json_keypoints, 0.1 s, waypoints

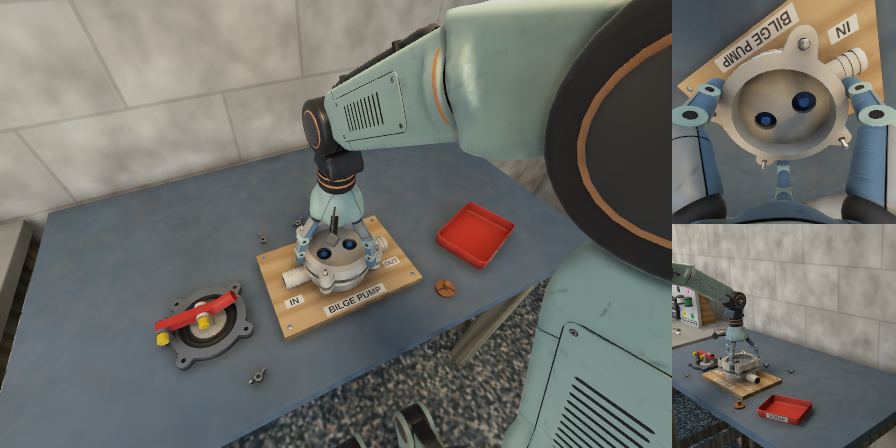R 392 25 95, 0 0 -100, 85 52 0, 134, tips 0 -75 147, 66 36 147, -65 36 147. Base. Camera 55 178 546, 62 -28 -73, -41 -91 0
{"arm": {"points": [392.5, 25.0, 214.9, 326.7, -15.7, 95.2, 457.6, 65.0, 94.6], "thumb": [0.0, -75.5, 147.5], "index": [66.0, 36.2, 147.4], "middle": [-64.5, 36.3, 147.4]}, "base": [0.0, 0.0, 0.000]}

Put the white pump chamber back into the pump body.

{"arm": {"points": [392.6, 25.1, 204.1, 333.4, -11.7, 84.2, 451.6, 61.3, 83.9], "thumb": [0.0, -61.7, 150.2], "index": [47.8, 24.6, 151.4], "middle": [-46.5, 23.4, 150.4]}, "base": [0.1, 0.5, 0.000]}
